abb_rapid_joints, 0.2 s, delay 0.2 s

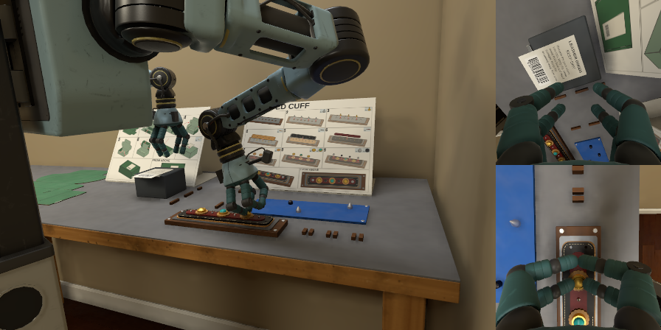R joints 82 24 -115 117 -115 89 78, 342 -114 33, 13 -32 -94, -93 -36 0, 0, tips 19 -8 108, 19 7 108, -19 13 110, -19 -13 110. L joints 84 75 -93 121 -96 84 48, 397 294 141, 0 0 -100, 100 2 0, 40, tips 19 28 131, 19 -28 131, -19 -28 131, -19 28 131. Torso joints 721. Base. Camera -164 -610 293, 69 70 -20, 70 -71 -6
T_ROB_R: MoveAbsJ [81.6,24.2,-114.9,116.8,-115.4,88.7,78.1], vmax, fine, tool0;
T_ROB_R: g_MoveTo 0.0;
T_ROB_R: Set_thumb [18.6,-7.5,108.2];
T_ROB_R: Set_index [18.6,7.1,107.9];
T_ROB_R: Set_middle [-18.6,13.0,110.2];
T_ROB_R: Set_ring [-18.6,-12.6,110.3];
T_ROB_L: MoveAbsJ [84.1,75.1,-92.6,121.5,-95.7,83.7,47.8], vmax, fine, tool0;
T_ROB_L: g_MoveTo 39.9;
T_ROB_L: Set_thumb [18.6,28.0,131.0];
T_ROB_L: Set_index [18.6,-28.1,131.3];
T_ROB_L: Set_middle [-18.6,-27.8,131.4];
T_ROB_L: Set_ring [-18.6,27.9,131.3];
Set_torso [721.4];
Set_base [0.0,0.0,0.0];

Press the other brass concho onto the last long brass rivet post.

T_ROB_R: g_MoveTo 25.4;
T_ROB_R: Set_thumb [18.6,-20.7,109.5];
T_ROB_R: Set_index [18.6,21.4,109.2];
T_ROB_R: Set_middle [-18.6,21.2,109.5];
T_ROB_R: Set_ring [-18.6,-20.9,109.3];
T_ROB_L: g_MoveTo 40.2;
T_ROB_L: Set_thumb [18.6,28.4,131.0];
T_ROB_L: Set_index [18.6,-28.2,131.2];
T_ROB_L: Set_middle [-18.6,-27.6,131.3];
T_ROB_L: Set_ring [-18.6,28.0,131.2];
Set_base [0.0,-0.1,0.0];
